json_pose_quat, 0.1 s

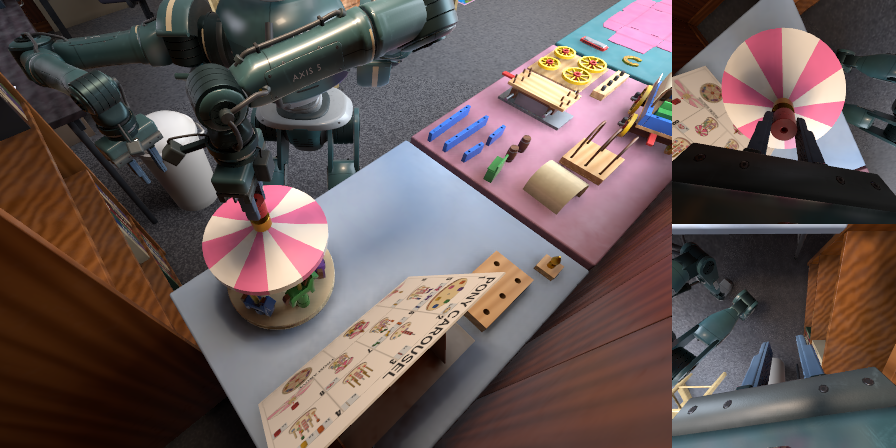R 316 -279 181, -1 1 -100, 84 -54 -1, 35. L 474 21 289, 1 0 -100, -100 1 -1, 31. Base. Camera 813 203 750, -55 -7 -83, -8 100 -3
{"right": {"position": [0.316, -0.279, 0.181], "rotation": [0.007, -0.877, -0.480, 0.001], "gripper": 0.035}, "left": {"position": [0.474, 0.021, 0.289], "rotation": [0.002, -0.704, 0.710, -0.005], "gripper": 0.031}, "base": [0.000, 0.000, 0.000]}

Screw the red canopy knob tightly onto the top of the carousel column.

{"right": {"position": [0.317, -0.279, 0.181], "rotation": [0.008, -0.877, -0.480, 0.002]}, "left": {"position": [0.474, 0.021, 0.281], "rotation": [0.000, -0.505, 0.863, -0.001], "gripper": 0.000}}
